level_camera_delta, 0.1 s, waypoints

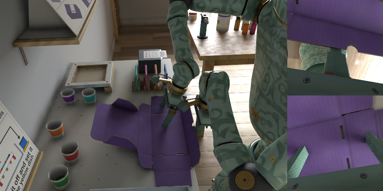R 54 639 726, -35 94 -1, -1 0 100, 110. L 165 621 616, -12 99 9, -1 -10 100, 0. Base. Camera 1456, -2 60 80, 100 4 0

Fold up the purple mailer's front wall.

R501508501499499499500 L479485498508501490501 B500500500
